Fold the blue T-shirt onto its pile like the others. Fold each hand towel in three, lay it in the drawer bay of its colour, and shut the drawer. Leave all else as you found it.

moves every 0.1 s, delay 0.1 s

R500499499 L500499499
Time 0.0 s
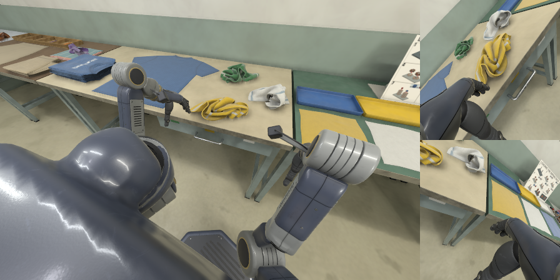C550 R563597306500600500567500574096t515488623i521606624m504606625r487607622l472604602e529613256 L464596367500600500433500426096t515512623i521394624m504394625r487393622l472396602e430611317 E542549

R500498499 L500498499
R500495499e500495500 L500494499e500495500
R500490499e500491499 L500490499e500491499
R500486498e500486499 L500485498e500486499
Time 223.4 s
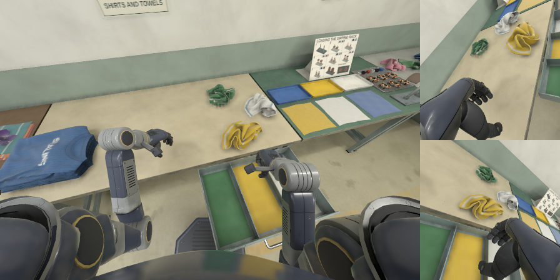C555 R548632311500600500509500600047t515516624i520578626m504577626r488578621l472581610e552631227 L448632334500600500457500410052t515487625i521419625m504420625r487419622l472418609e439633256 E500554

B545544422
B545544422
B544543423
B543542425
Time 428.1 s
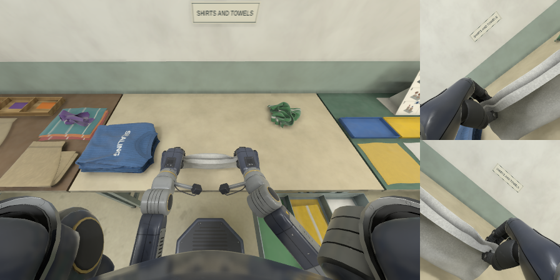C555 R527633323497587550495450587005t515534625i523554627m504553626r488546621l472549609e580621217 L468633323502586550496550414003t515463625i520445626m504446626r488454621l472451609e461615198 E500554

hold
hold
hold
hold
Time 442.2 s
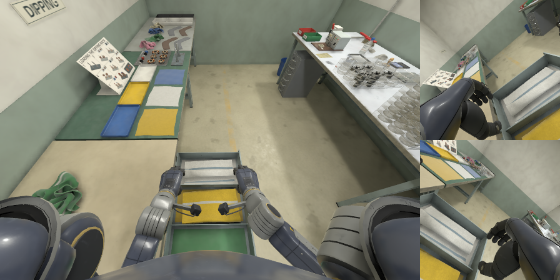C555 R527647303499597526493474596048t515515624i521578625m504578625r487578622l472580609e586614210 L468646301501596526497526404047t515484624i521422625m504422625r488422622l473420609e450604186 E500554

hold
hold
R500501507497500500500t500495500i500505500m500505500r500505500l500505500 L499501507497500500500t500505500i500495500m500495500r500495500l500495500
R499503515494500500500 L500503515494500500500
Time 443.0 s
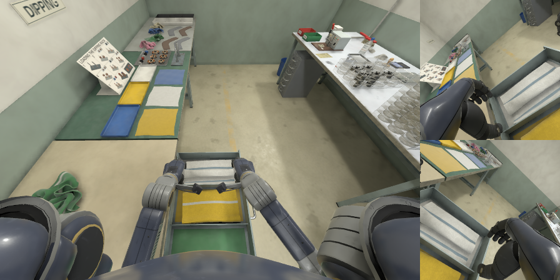C555 R526650313500600510494490599057t515511624i521583625m504583625r487583622l472585609e575625220 L468650312501600510498510401057t515489625i521417625m504417625r488417622l472415609e450621204 E500554

R497514528486501500500 L500515526486499500500
R497515526486501499500 L501517523485499500500
R498516523486501499500 L501518521485499500500
R499518520486501500500 L501519520486500500500
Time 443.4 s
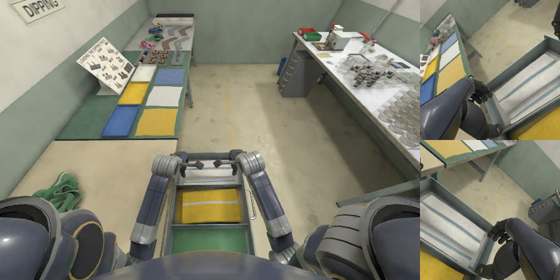C555 R525657324500599487496513599057t515511624i521583625m504583625r487583622l472585609e555633237 L468658322500599487499487401057t515489625i521417625m504417625r488417622l472415609e446632232 E500554

R499519517486501500500 L501520519486500500500
R499520515486501499500 L501520517486499500500
R500521514486501499500 L501520515486499500500
R501522513487501499500 L500522513487499500500
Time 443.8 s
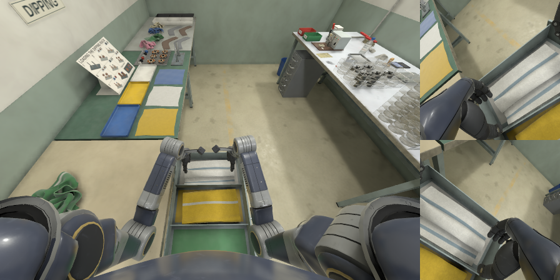C555 R525666331500593464497535593057t515511624i521583625m504583625r487583622l472585609e543633252 L469667330500594465500465406057t515489625i521417625m504417625r488417622l472415609e441633252 E500554

R501523511489501499500e484493523 L500523510489499500500
R501525508492500500500e488494517 L500524507492499500500
R499527506496500500500 L500526505496500500500
R500529504 L500528504
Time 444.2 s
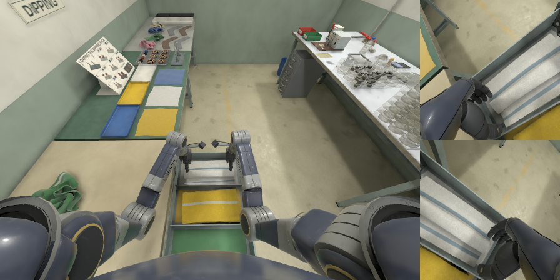C555 R525677335500586450498550586058t515511624i521583625m504583625r487583622l472585609e536630262 L469677334501587450501450413057t515489625i521417625m504417625r488417622l472415609e439631264 E500554

R500531502 L500529502
R500530501 L500528500
R500524500 L500522499
R500516499 L500515499
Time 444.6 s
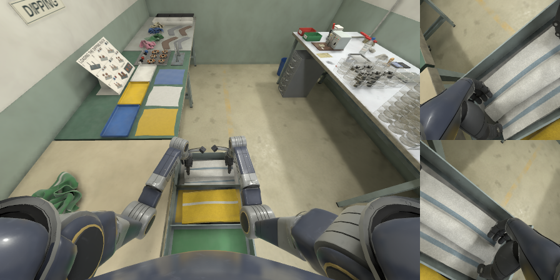C555 R524690337500586449498551586058t515511624i521583625m504583625r487583622l472585609e536630263 L468690335501586450500450414057t515489625i521417625m504417625r488417622l472415609e439631265 E500554

R500508499 L501507499
hold
L500499499
hold
hold
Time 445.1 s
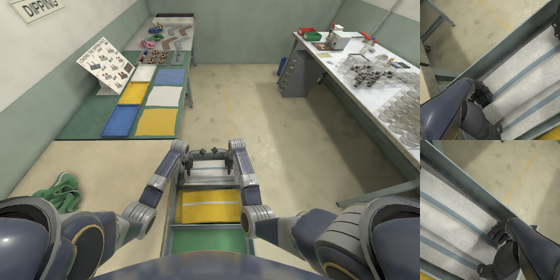C555 R525693337500587450498550587058t515511624i521583625m504583625r487583622l472585609e536630263 L469693335501587450500450413057t515489625i521417625m504417625r488417622l472415609e439631264 E500554

hold
R501499498
L501499499
R500499499
hold
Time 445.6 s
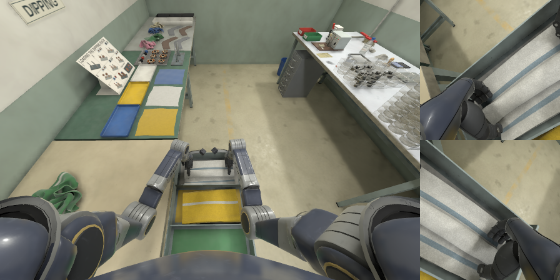C555 R525693337500587450498550587058t515511624i521583625m504583625r487583622l472585609e536630263 L469693335501587450500450413057t515489625i521417625m504417625r488417622l472415609e439631264 E500554

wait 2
L500500499
L500502499
L501504499
L501504499
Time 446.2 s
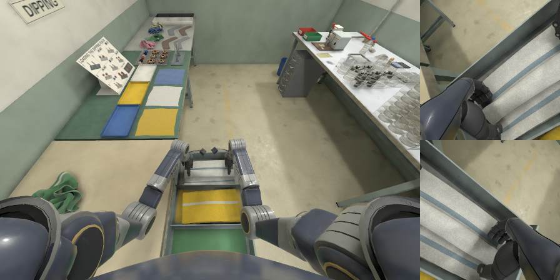C555 R525693337500587450498550587058t515511624i521583625m504583625r487583622l472585609e536630263 L469693335501587450500450413057t515489624i521417625m504417625r488417622l472415609e439631264 E500554

L500504499
L500504499
L500504499
L500504499
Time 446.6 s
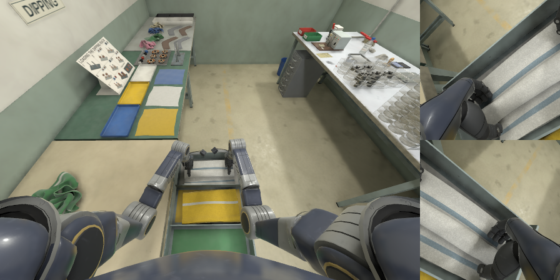C555 R525693337500587450498550587058t515511624i521583625m504583625r487583622l472585609e536630263 L469695335501587450500450413057t515489625i521417625m504417625r488417622l472415609e439631264 E500554

L500503499
hold
L500499499i500500501
Lm500499500
